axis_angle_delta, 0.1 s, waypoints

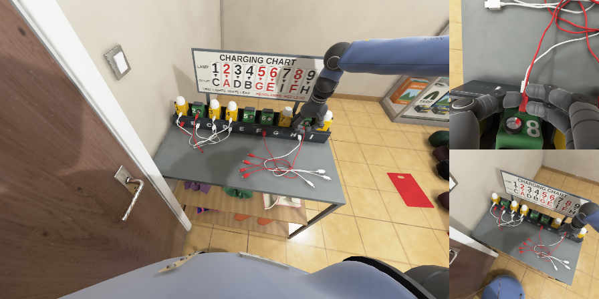R 744 -384 98, 0 -2 -100, 6 100 -2, 4, tips 0 -14 158, 15 11 159, -15 14 160. Base. Camera 132 -5 709, 62 2 -79, 3 -100 0

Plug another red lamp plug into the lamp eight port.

position: 0.2 -0.1 0.1; rotation: 0.90 -0.09 -0.42 0.4; gripper: 0.0; thumb: 0.0 1.3 -0.8; index: 0.0 -1.0 -0.6; middle: 0.0 -1.3 -0.7
base: 0.0 0.0 0.0
